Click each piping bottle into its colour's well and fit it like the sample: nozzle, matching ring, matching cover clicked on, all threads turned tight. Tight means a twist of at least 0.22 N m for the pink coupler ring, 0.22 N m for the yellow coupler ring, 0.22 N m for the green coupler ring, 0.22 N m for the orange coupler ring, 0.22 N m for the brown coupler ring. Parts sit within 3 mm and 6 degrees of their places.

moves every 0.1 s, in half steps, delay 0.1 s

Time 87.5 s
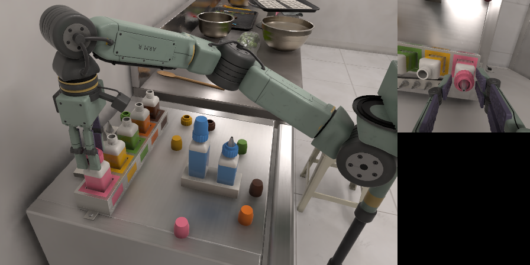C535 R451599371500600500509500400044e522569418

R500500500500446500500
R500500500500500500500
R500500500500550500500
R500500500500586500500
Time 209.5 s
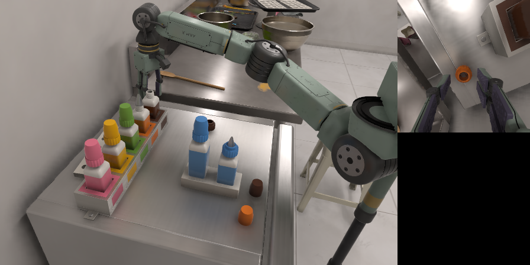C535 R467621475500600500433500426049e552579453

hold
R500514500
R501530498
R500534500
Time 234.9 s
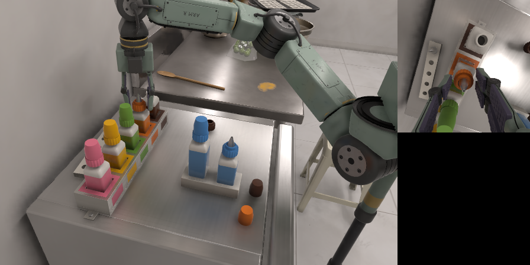C535 R466599425500600500599500514044e552558444

hold
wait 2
R500472500
R500442500500498500500
R506420494500492500500
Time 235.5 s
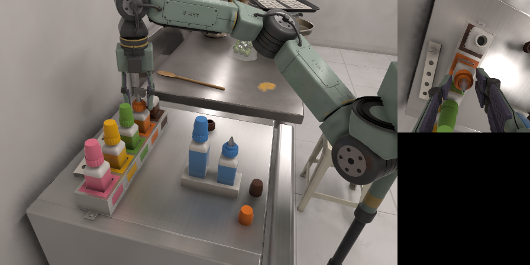C535 R466595425500600500599500514044e552555442

R513416487500488500500
R527428472500482500500
R542444458500476500500
R554470447501476498500e529490511
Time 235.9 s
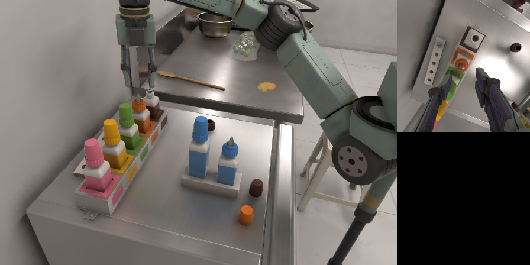C535 R470579421499600500597501525044e554548438

R565490437501476498500e523514524
R570504428498476499500e525518527
R576508427498476499500e528508522
R577508425498476499500e527500517
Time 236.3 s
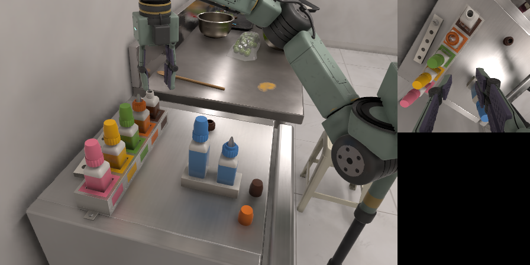C535 R485577406499600500590501543044e561550443

R577510425499478497500e520500513
R579512422499476497500
R577512421498476499500
R577512421498476499500
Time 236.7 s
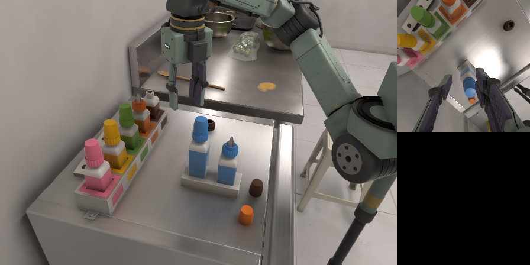C535 R501579389499600501581500559044e565549445

R578512424498476496500
R575512424498476496500e489502495
R574512426498476499500e463520496
R568518432498476499500e458524495
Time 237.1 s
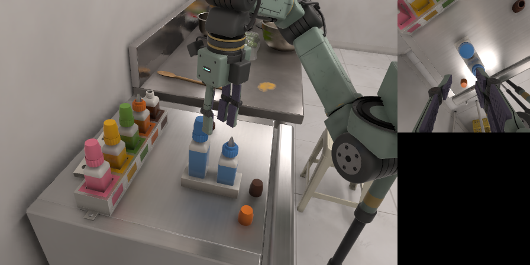C535 R518581373499600501569500572044e562550444

R558528442498476499500
R546542453499476497500
R537558464499474497500
R524578477498476499500
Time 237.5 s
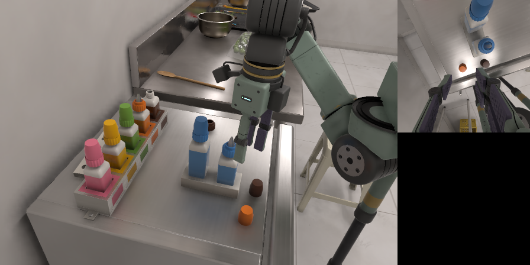C535 R529588361499600501555499584044e557553443

R514592485498476499500e471546513
R506596494498476499500e470556514
R501592498498476499500
R500576500498480499500
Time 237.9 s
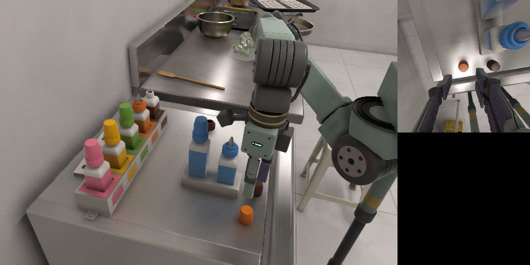C535 R532608358500600500538500592044e551563446

R500550500500484500500
R500524500
hold
R500500500
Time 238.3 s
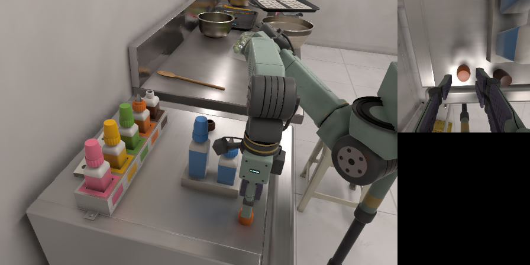C535 R532618358500600500530500596044e549567446

hold
R500504500
R500520500
R500536500500498500500
R500538500
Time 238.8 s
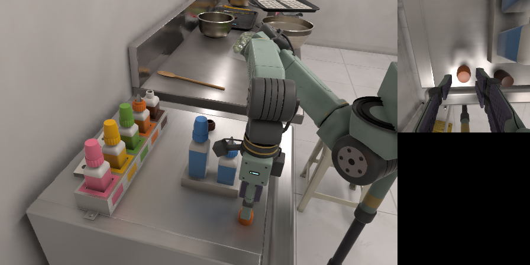C535 R532621358500600500529500596044e549568447

R500532500
R500520500
R500510500
hold
